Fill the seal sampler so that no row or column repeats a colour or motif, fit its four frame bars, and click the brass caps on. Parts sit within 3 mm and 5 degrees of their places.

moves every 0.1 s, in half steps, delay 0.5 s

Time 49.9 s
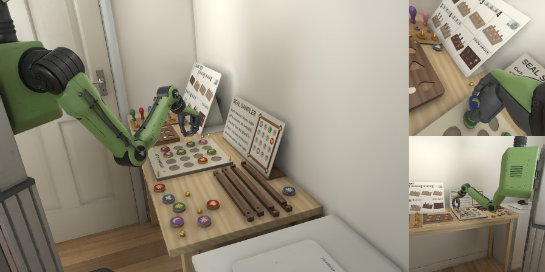C523 R481624555500600501574499567032t515521624i524568626m506568625r490544555e438610476

R502520498498498500500
R500514500
R500510500
hold
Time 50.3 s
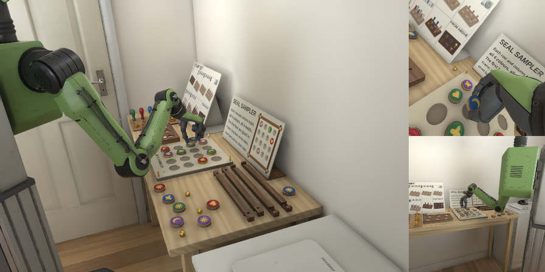C523 R485625541500600501585499553032t515521624i524568626m506568625r490544555e441610465

hold
hold
R499508504502498500500
R499514504t500516497
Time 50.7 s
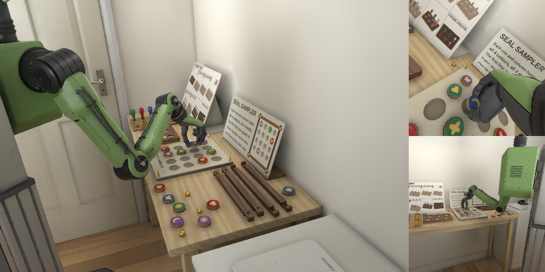C523 R485629540500600500585500553032t515521624i524568626m506568625r490544555e440611464

R500516502500498500500
R500514502
R500512502500498500500
R500508500
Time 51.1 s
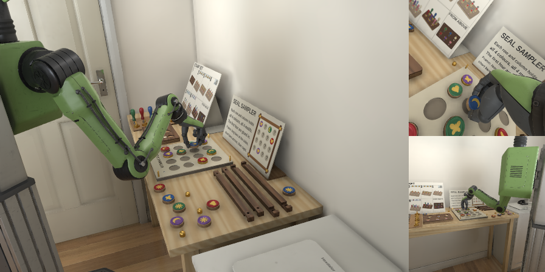C523 R485629540500600500585500553032t515521624i524568626m506568625r490544555e440611464

R500506500
hold
Rt503517497
R498500500
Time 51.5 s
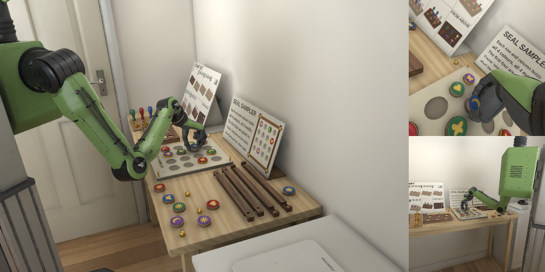C523 R485633541500600500584500555032t514521624i524567626m506568625r490544555e439612463

hold
hold
hold
hold
